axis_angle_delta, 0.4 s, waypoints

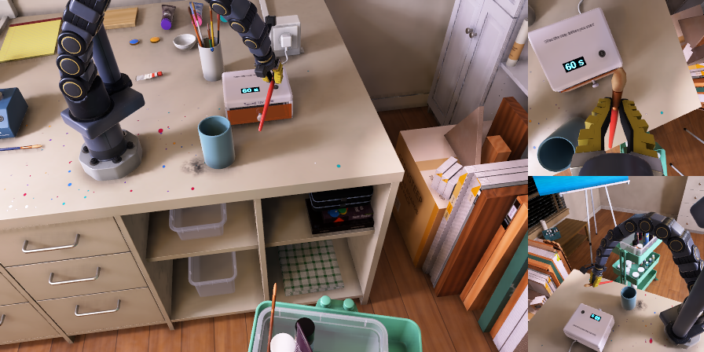R 316 342 976, -9 42 -90, 95 30 4, 6. Camera 908 -389 1611, -45 51 -73, 78 62 -5

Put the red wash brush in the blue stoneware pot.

position: -5.4 -5.5 5.9; rotation: 0.89 0.34 -0.29 15.5; gripper: 0.0
